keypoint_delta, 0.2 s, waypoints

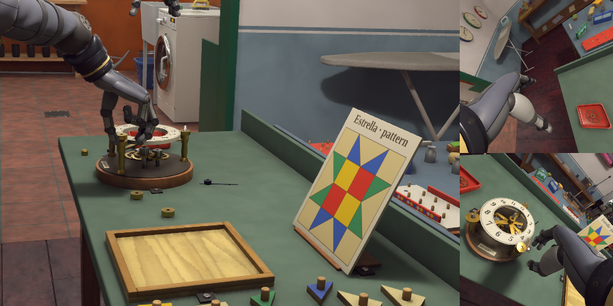R -177 321 1186, 0 100 0, 93 0 37, 32, tips 14 24 124, 24 71 125, 6 70 126, -10 41 61, -22 39 56. L -176 120 1622, 0 100 0, -83 0 -56, 96, tips 15 12 123, 21 -106 124, 4 -106 125, -13 -107 122, -28 -104 102. Base. Camera 1230, 1 28 96, 100 -5 0

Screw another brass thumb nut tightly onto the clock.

R523562460491499513507500484t501499500i501500500m500500500r500500503l500499504 L501501500 B500500500
